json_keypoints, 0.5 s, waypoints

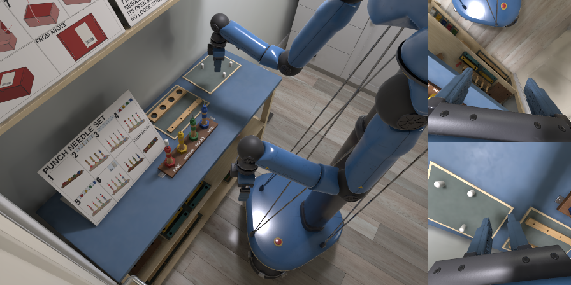R 436 -442 147, 1 0 -100, -6 100 0, 30. L 353 161 183, 0 0 -100, 0 100 0, 94. Base. Camera 472 628 1143, -2 -55 -84, -100 -1 3
{"right": {"points": [434.8, -442.4, 266.8, 437.1, -467.1, 146.7, 434.3, -416.7, 146.9]}, "left": {"points": [352.9, 161.3, 302.6, 352.9, 218.3, 182.5, 352.9, 104.3, 182.6]}, "base": [0.0, 0.0, 0.000]}

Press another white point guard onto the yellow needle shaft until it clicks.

{"right": {"points": [397.8, -515.4, 227.5, 399.4, -540.7, 107.5, 397.1, -490.3, 107.4]}, "left": {"points": [353.2, 161.0, 302.5, 353.2, 218.0, 182.5, 353.2, 104.0, 182.5]}, "base": [-0.1, -0.1, 0.000]}
